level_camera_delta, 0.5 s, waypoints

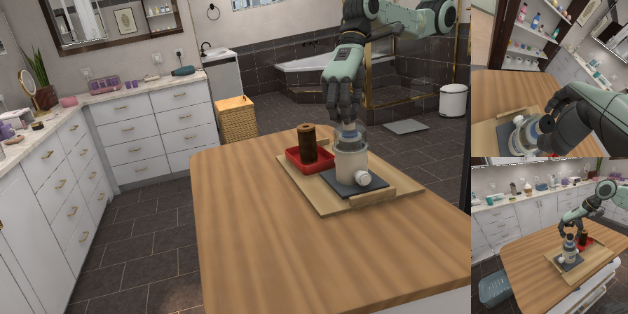R 240 278 815, 0 100 0, -69 0 -72, 48, tips 20 23 149, 31 90 150, 8 89 150, -13 48 79. Camera 1271, -7 39 92, 98 18 0

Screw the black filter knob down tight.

R500500500500423500501t500500500i500500500m500500500r500500500
